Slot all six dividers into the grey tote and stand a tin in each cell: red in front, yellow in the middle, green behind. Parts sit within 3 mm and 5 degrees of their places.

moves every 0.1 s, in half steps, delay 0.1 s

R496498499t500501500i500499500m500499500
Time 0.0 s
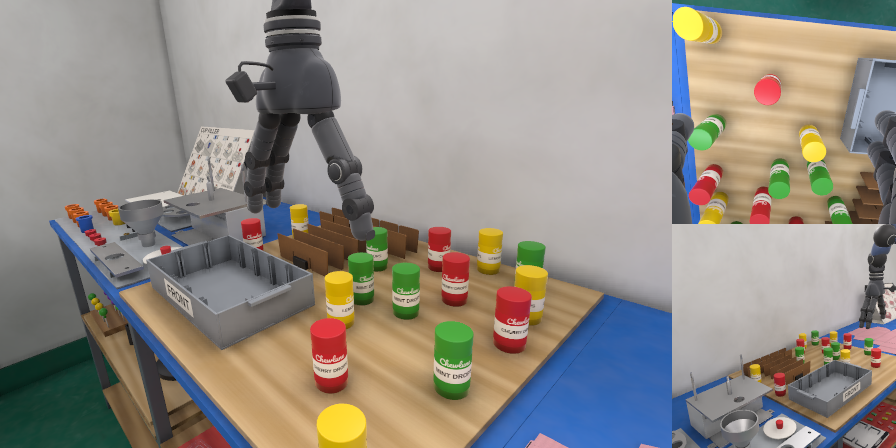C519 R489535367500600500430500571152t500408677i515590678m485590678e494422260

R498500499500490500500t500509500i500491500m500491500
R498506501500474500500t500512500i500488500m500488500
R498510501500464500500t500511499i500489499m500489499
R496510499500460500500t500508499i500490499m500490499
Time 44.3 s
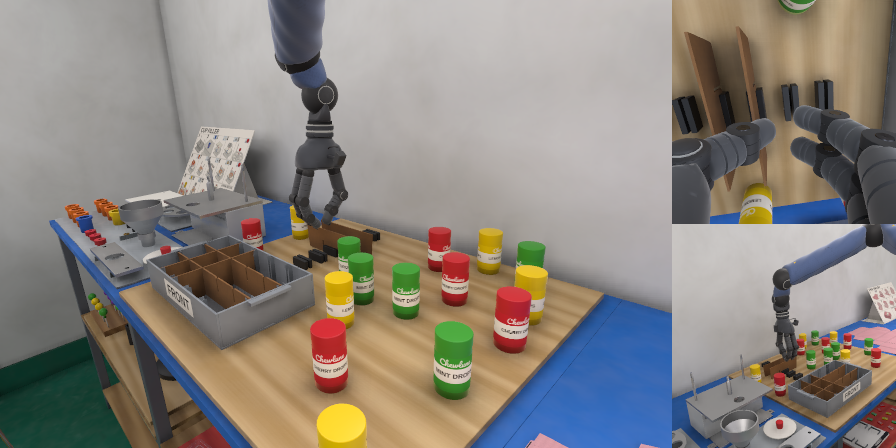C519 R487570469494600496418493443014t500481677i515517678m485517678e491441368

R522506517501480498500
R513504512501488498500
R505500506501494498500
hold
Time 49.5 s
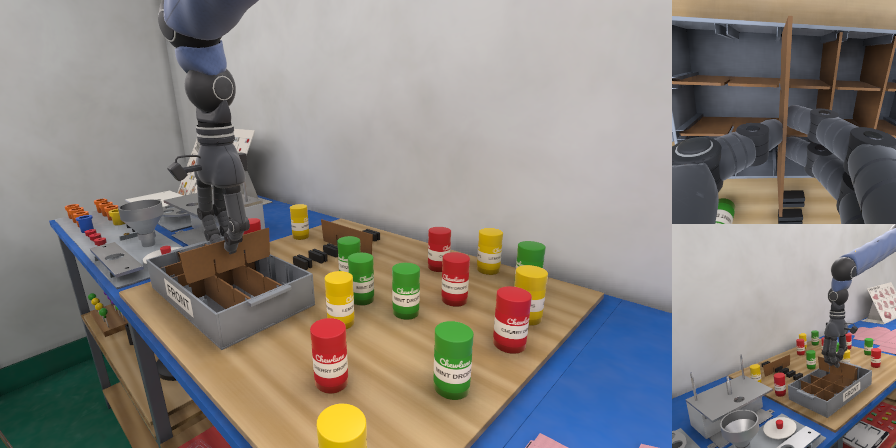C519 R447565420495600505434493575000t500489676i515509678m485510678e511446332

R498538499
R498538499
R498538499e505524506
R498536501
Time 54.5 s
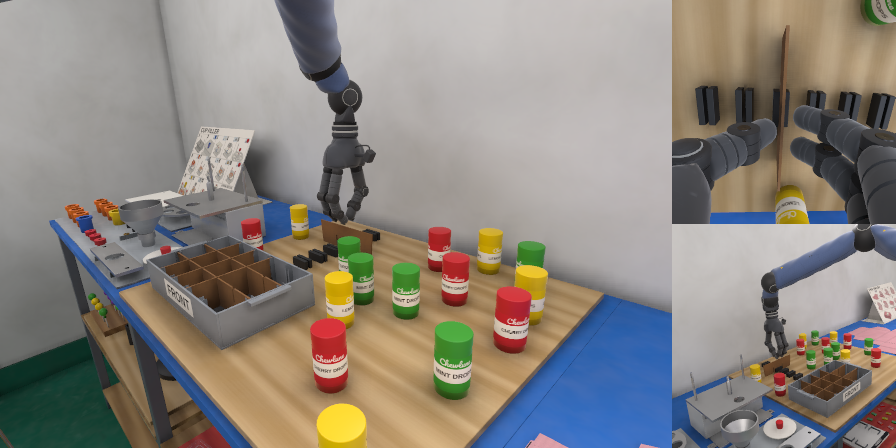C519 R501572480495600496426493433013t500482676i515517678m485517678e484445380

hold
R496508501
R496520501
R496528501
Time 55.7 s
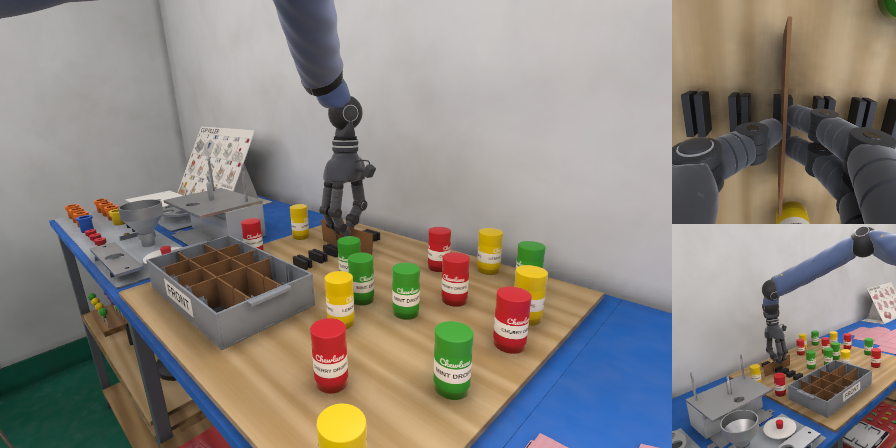C519 R500580480495600496426494433000t500488677i515510679m485511679e485450381

R498478499t500514492i500489494m500490494
R496454499t500515493i500488495m500489496
R490432491500512500500
R484424478500526500500
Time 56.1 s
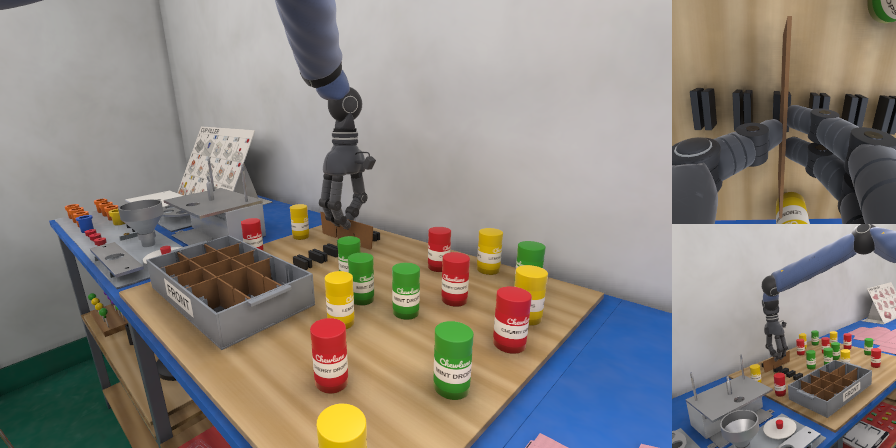C519 R500574480495600496425494434000t500489676i515509678m485510677e485447380

R479430465500534500500
R471442456500536500500
R464452445499538502500e529476444
R461462440499538502500
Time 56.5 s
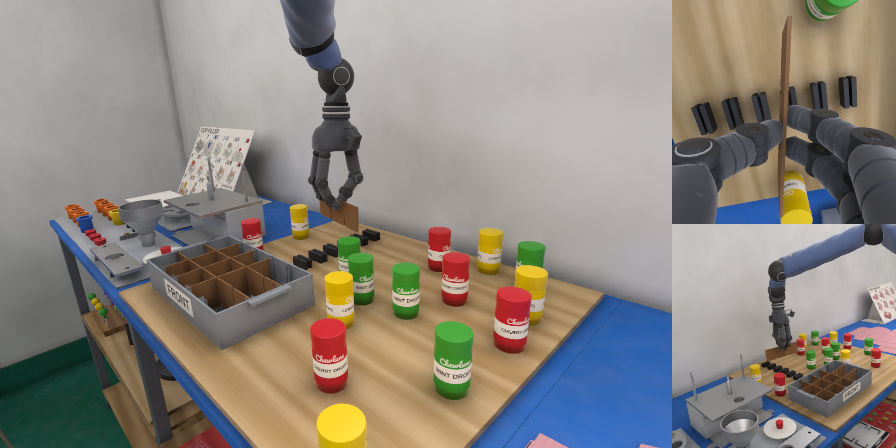C519 R495560472495600498411495455000t500489676i515509678m485510678e490439369

R458472437498538501500
R458478437498538501500
R456482437498540501500
R457486435499538502500
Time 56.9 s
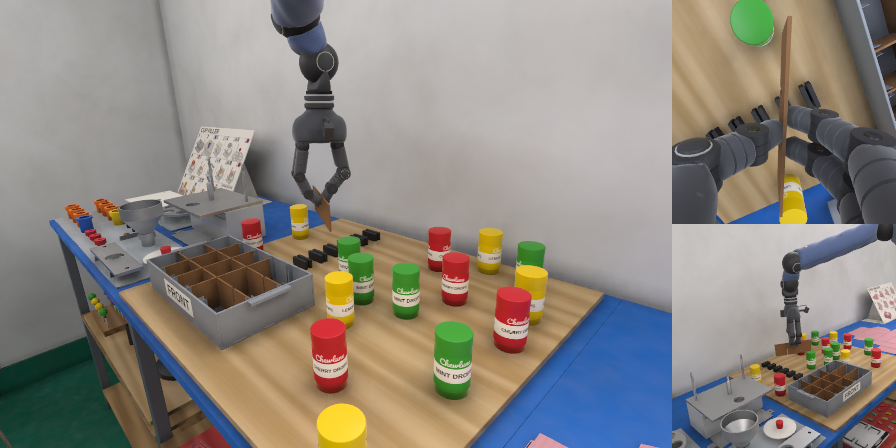C519 R487554458495600500402495482000t500489676i515509678m485510678e497436355

R456492432499538502500e530506442
R457494433498538501500e525502445
R457496435498538501500
R455498434498538501500
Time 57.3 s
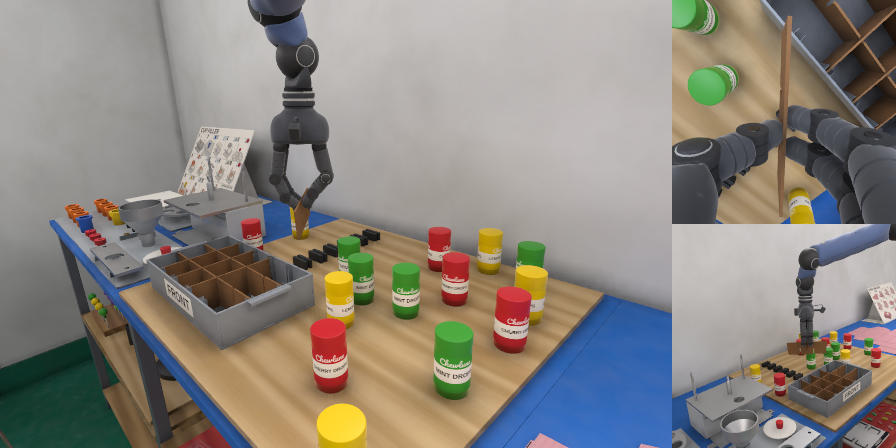C519 R478553444495600502401495512000t500489676i515509678m485510678e504435341

R457502435499538502500
R457504435499538502500
R457506433498538501500e521516452
R457508435498536501500e517514457
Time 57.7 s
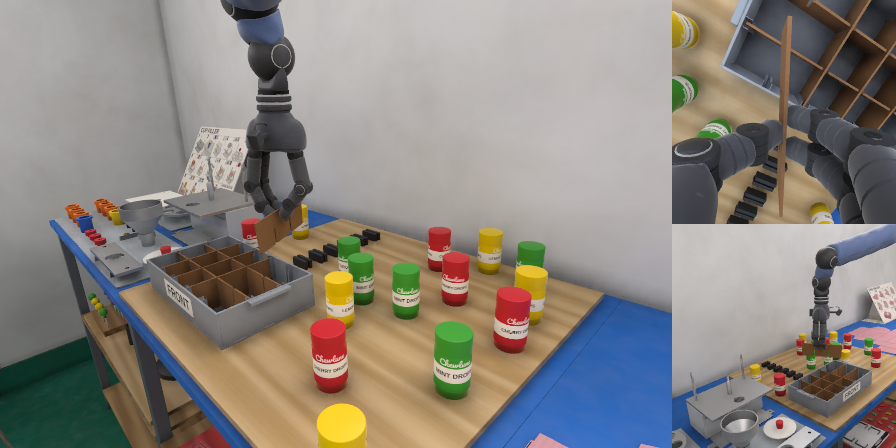C519 R469553429495600503408494540000t500489676i515509678m485510678e509438329

R456512437499536502500e515514458
R458516437499538502500
R462518445498534501500
R470520455498528501500
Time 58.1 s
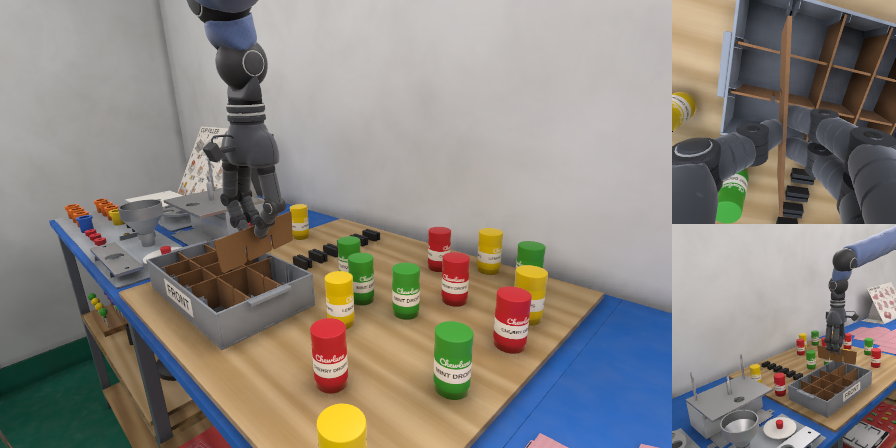C519 R461557415496600505423494564000t500489676i515509678m485510678e512441319

R479518473499520502500
R486516483500512500500
R493508494498506499500
R496502499498502501500
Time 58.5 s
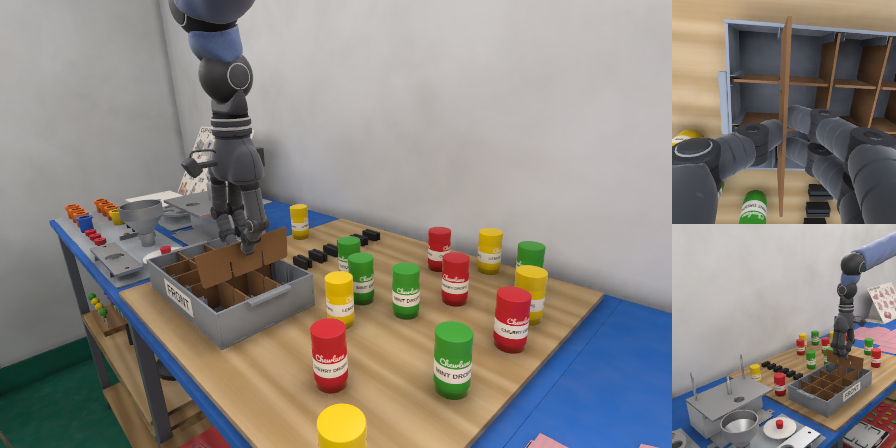C519 R457561409496600505433494574000t500489676i515509678m485510678e514444316

hold
hold
R498512499502502501500
R498526499503502503500
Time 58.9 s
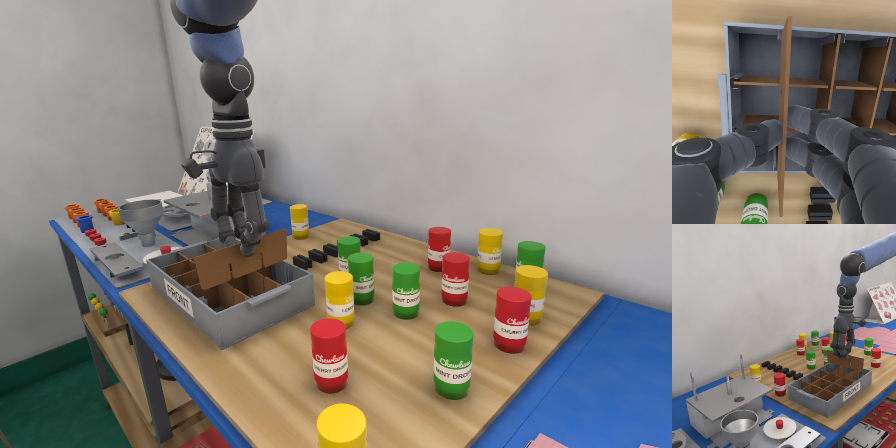C519 R457561409496600504433494574000t500489676i515509678m485510678e514445317

R498534499e511528493
R498538501e508524502
R496538501
R496538501
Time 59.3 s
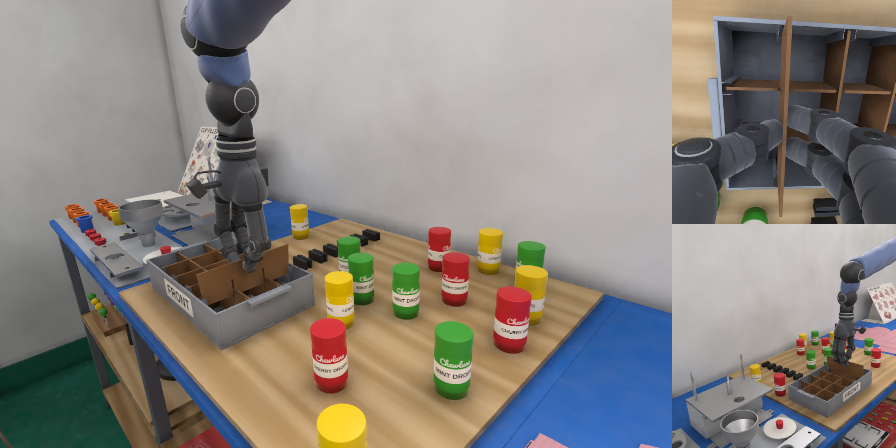C519 R457568409494600505434492575000t500489676i515509678m485510678e516450317

R496536499
R498534499
R498526501
R498518501
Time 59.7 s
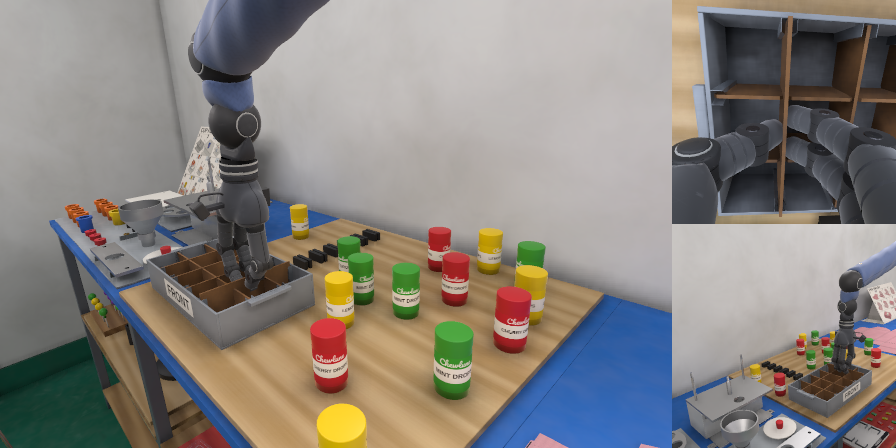C519 R457577409494600505434492575000t500489676i515509678m485510678e517456318

R498508501
hold
R498500499
hold
Rt500510495i500491496m500492496
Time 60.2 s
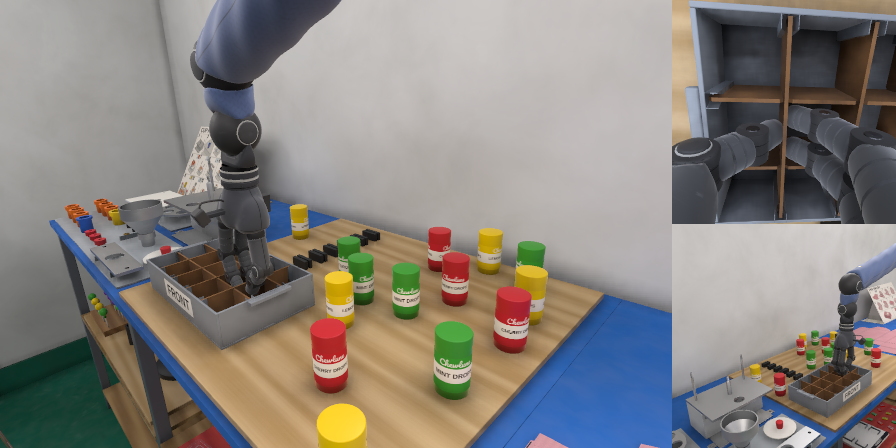C519 R457579409494600506434492575000t500489676i515509678m485510678e518458319

Rt500503499i500497499m500497499
Rt500499500i500501500m500501500
Rt500498500i500502500m500502500
R498502501t500497500i500503500m500503500
Rt500496500i500504500m500504500
Rt500494500i500506500m500505500
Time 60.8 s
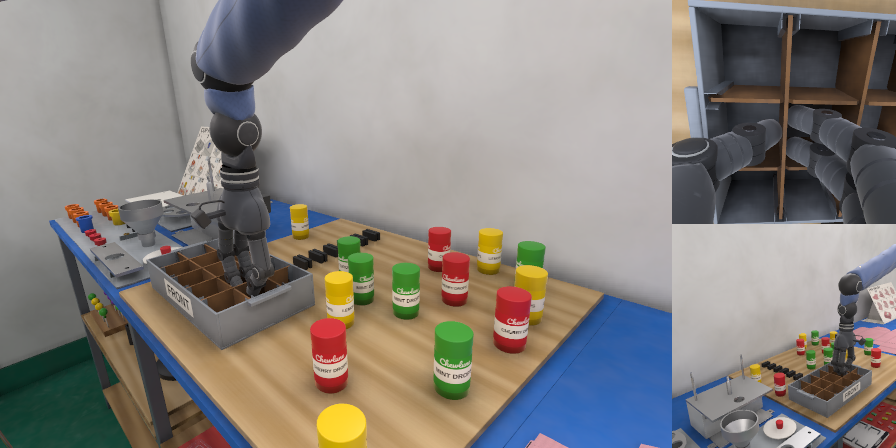C519 R457580409494600506434492575003t500486676i515512678m485512678e518459319

Rt500496500
R498492499t500496500i500505500m500504500
R498476499t500490500i500511500m500511500
R502456501t500482500i500519500m500519500e496472484
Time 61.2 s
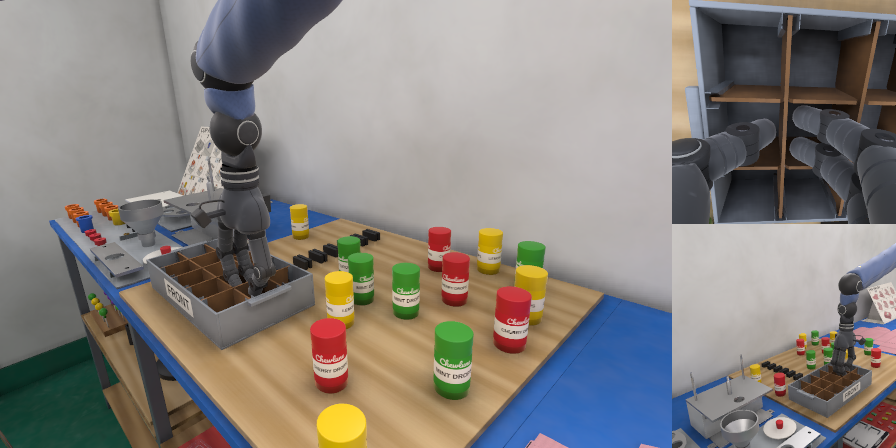C519 R457579409494600506434492575014t500481676i515518678m485517678e518458319

R520444504501490498500t500482500i500518500m500519500e495462475
R543442509499476498500e493460473
R563454513499468498500e493468475
R572470511499466498500e494474479
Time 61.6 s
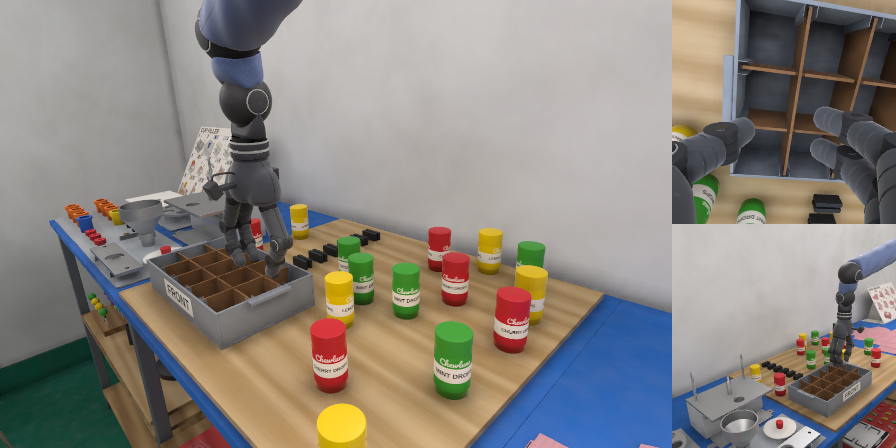C519 R464568410495600505425493566052t500462676i515536678m485537678e516450315

R578480511497464495500i500501500e498484485
R578486513497464495500e498490491
R578490513499462496500e497492495
R578492513499462496500e496490499
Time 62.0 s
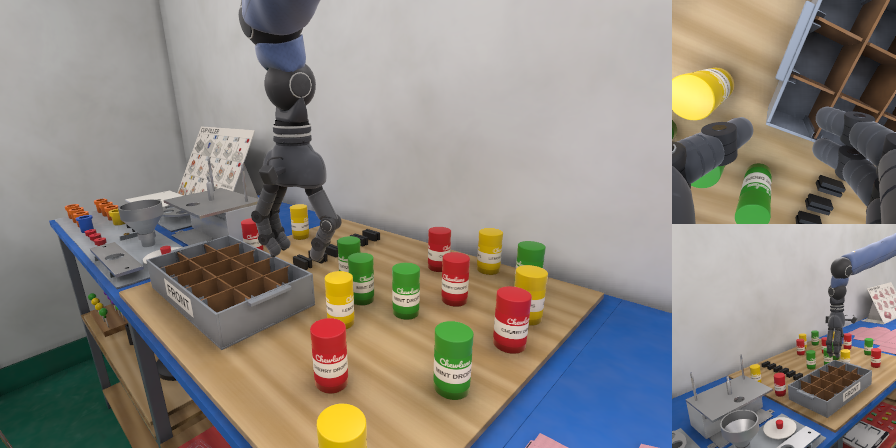C519 R482564413496600503410495543054t500461676i515537678m485538678e515446312

R578496513498464493500e497490503
R578500513498464493500e498496508
R567504512499468496500e498498508
R554506508499474496500
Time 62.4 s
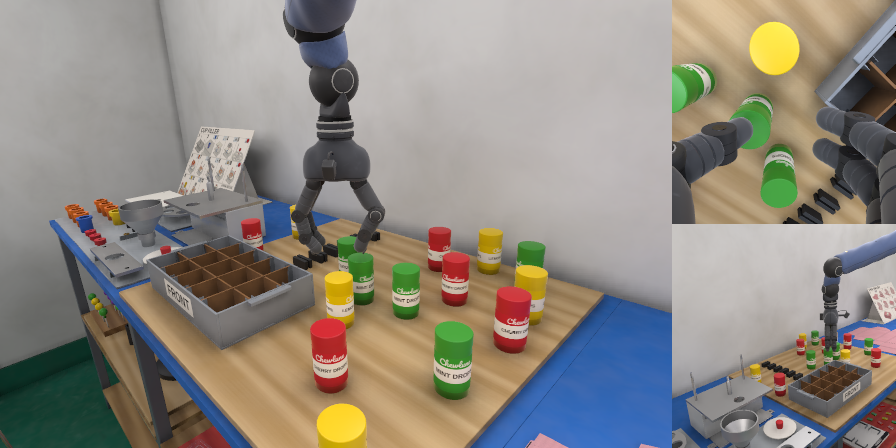C519 R499564415498600501402498517054t500461676i515537678m485538678e514444312

R538506505499482496500
R520508504501488496500
R508506502
hold
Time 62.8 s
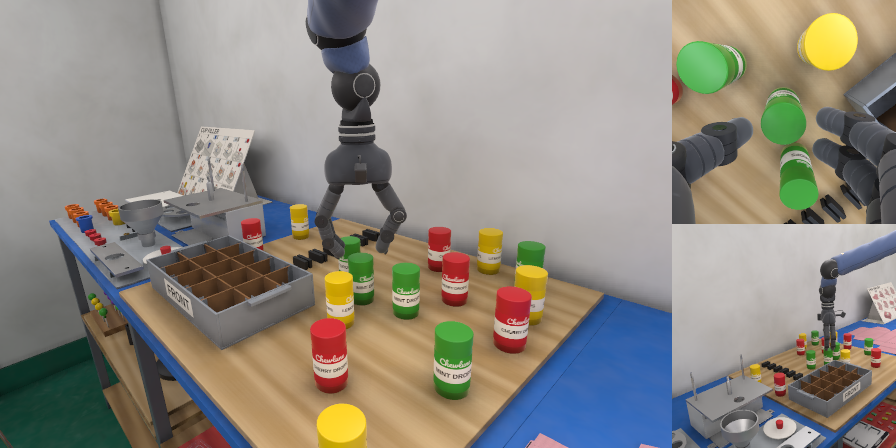C519 R507567416499600500400499504054t500461676i515537678m485538678e514444313

hold
hold
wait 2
R498502501
R498506501
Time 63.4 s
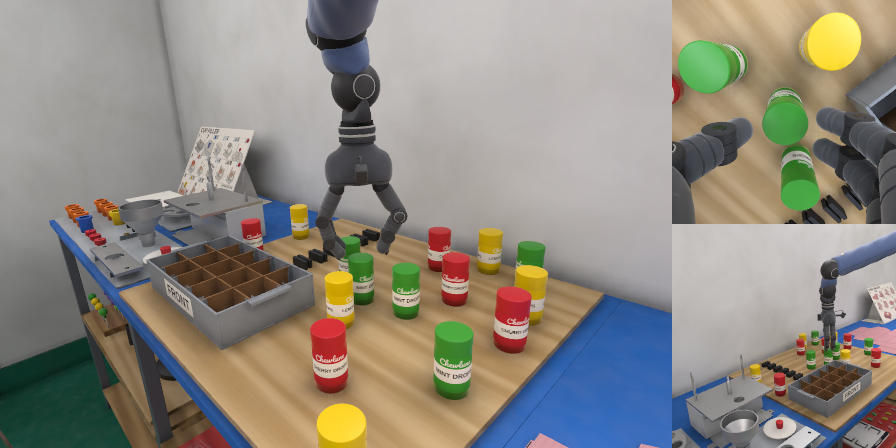C519 R507567416500600501400500504054t500461676i515537678m485538678e514444313

R498508501
R498508501
R496508501
R496508501
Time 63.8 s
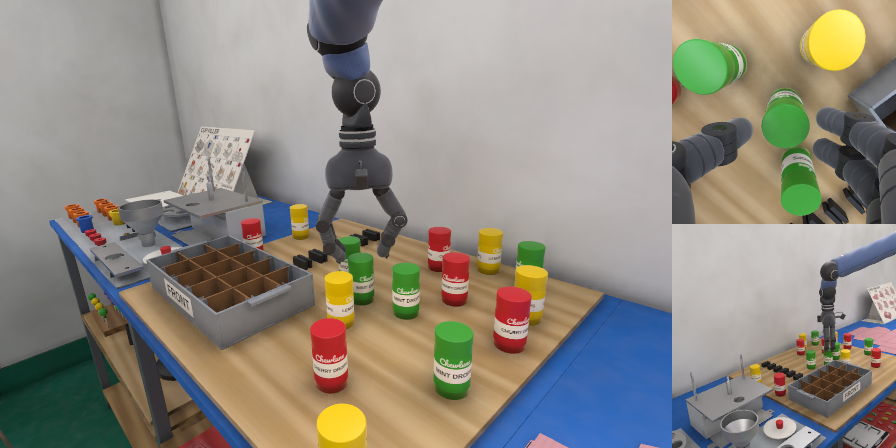C519 R507569416500600501400500504054t500461676i515537678m485538678e515445314

R498508501
R498508501i500499500
R498508501t500504500i500495500m500496500
R498508501
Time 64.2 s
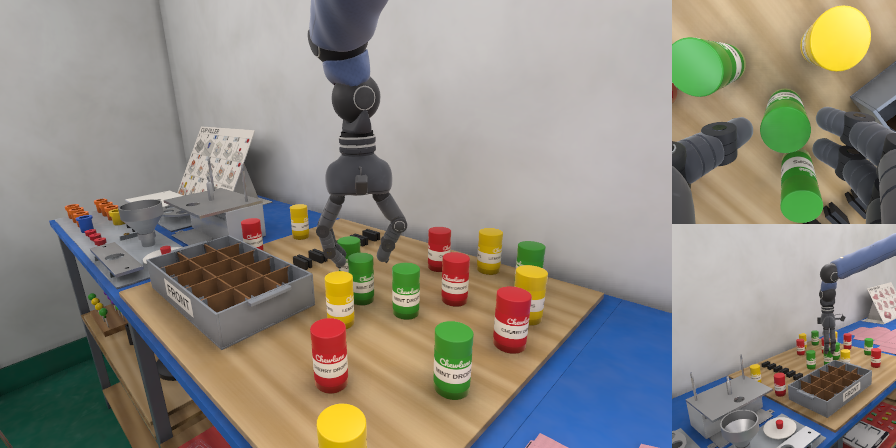C519 R507571416500600501400500504054t500461676i515537678m485538678e515447314

R498508499t500504500i500495500m500496500
R496506499t500504500i500495500m500496500
R496502501t500504500i500495500m500496500
R498500501t500504500i500495500m500496500
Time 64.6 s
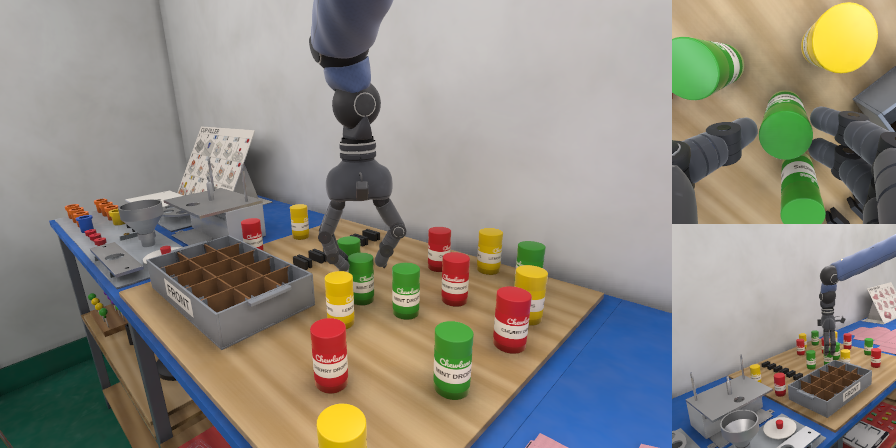C519 R507573416500600501400500504044t500466676i515532678m485533678e515448314

Rt500501500i500495500m500496500
Rt500499500i500500499m500496500
Rm500496500
Rt500503500i500497499m500499500
